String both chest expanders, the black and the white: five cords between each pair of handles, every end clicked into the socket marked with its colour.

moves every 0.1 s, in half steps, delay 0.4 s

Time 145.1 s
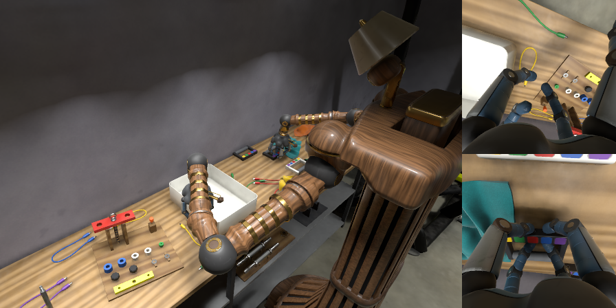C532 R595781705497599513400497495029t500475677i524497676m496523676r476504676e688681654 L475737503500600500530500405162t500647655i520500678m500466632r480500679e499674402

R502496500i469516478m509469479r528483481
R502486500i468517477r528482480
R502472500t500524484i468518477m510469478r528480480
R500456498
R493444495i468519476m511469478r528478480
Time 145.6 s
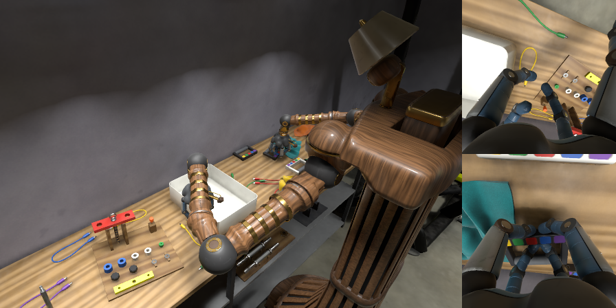C532 R595781705497599513400497495022t500478675i520492674m495519674r482508673e688681654 L475737503500600500530500405162t500647655i520500678m500466632r480500679e499674401

R463452481500502500500i468520476m512469478r528477480
R433472468498506498500i468521475r528476479e439488511
R407488457498506498500i468522475m513469478r528475479e414498509
R398496452498506498500i467523475r528473479e406504504
R395502449498508500500i468524476m514469478r528472479e401504501
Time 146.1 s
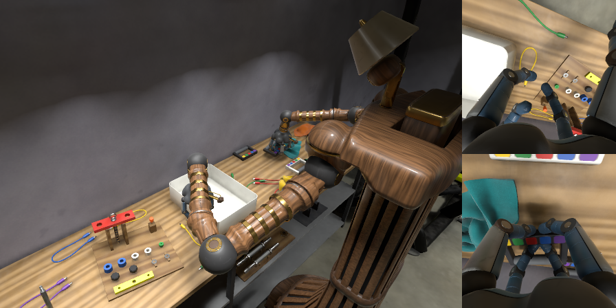C532 R594773705496599513400497495022t500477675i520492674m495519674r482508674e690677655 L475737503500600500530500405162t500647655i520500678m500466632r480500679e499674401

R398500452500508500500t499524484i468525476
R398500452498506500500i468526475m515469478
R398500450498506500500e396504483
R398502450498508500500t499524484i468527475m516469478e394502477
R398500452498508502500e393504471
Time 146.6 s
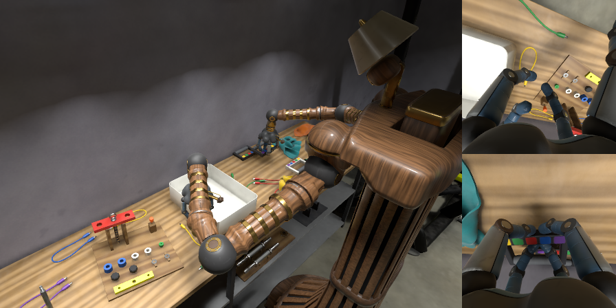C532 R569770694498599511400498502022t500477675i520492674m495519674r481508674e669676657 L475737503500600500530500405162t500647655i520500678m500466632r480500679e499674402

R400502452500506502500t499525483r527472479e394504465
R402502454500506500500t499525483m517469477e395500457
R415502458498506500500e400504454
R430502466500504502500e421500459
R454500476500504502500t499525483m518469477
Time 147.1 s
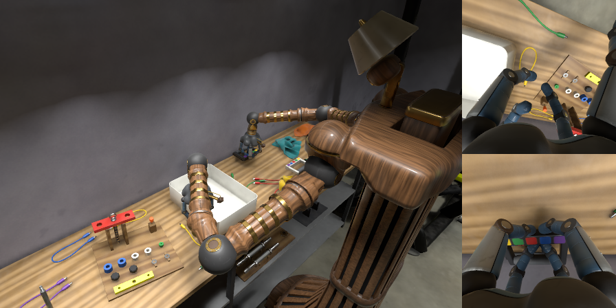C532 R540771681500600508400499509022t500477675i520492674m495519674r481508674e640677652 L475737503500600500530500405162t500647655i520500678m500466632r480500679e499674401

R474498486
hold
R500498498t499525483m519469477
Rt499525483m520469477
Rt499525483r526472480
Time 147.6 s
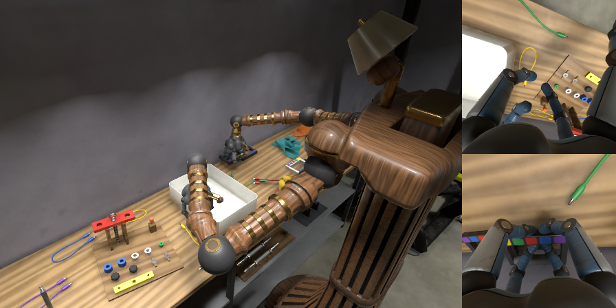C532 R518772670501600507401500514022t500477675i520492674m495519674r481508674e617677642 L475737503500600500530500405162t500647655i520500678m500466632r480500679e499674401

Rt499525483
Rt499525482m520469477
Rt499525482m521469476
Rt498525482
Rt498525483
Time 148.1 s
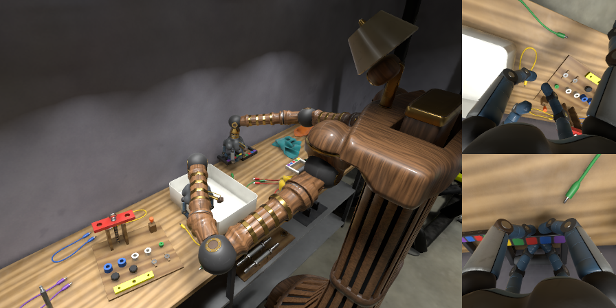C532 R516772670501600507401500514022t500477675i520492674m496519674r481508674e615677640 L475737503500600500530500405162t500647655i520500678m500466632r480500679e499674401

Rt498526483m521469477
Rt498526483m522469477r525472481
R502506500t498526482m522469476
R502514500t498526482
R502522500t498526482
R500526502t498526482
R500526502t498526482
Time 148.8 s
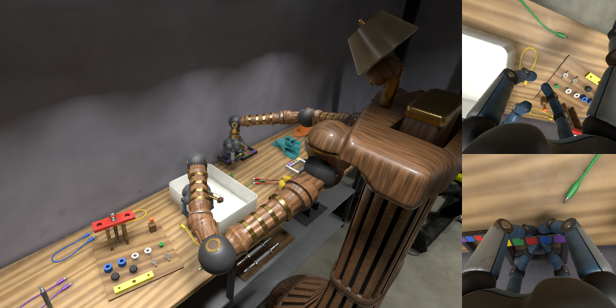C532 R516772670501600507401500514022t500478675i520492674m497519675r482508674e616677641 L475737503500600500530500405162t500647655i520500678m500466632r480500679e499674401

R500524502t498526482
R499518504t498526482
R495508509t498526482
R492500511t498526481
R493498509t498526481
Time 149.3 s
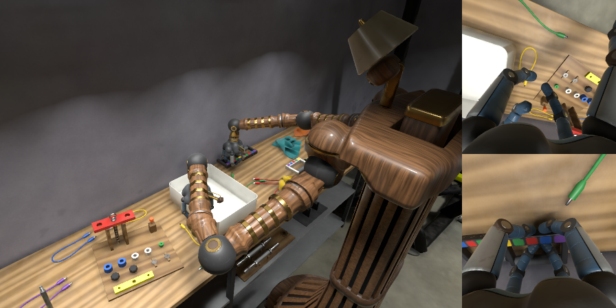C532 R516779670501600507401500514022t500478675i521492674m497519675r482508674e613681638 L475737503500600500530500405162t500647655i520500678m500466632r480500679e499674401

R497496505t498526481
R500496502502500502500t498526481
Rt498527481
Rt498526481
Rt499521487i473522481m515474482r520479486
